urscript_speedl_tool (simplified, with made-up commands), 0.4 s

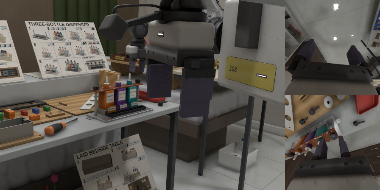R -16 223 1458, 0 100 0, 87 0 49, 35. L 50 106 444, 0 100 0, -38 0 93, 94. Base. Camera 400, 1 23 97, 100 -4 0

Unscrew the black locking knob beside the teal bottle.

right: speedl(in_tool([-0.015, 0.008, 0.003, -0.01, 0.00, 1.76]), a=5)
right: rq_move(160)
left: speedl(in_tool([0.000, 0.000, 0.000, 0.00, 0.00, 0.00]), a=5)
left: rq_move(0)
set_base([0.000, 0.000, 0.000])
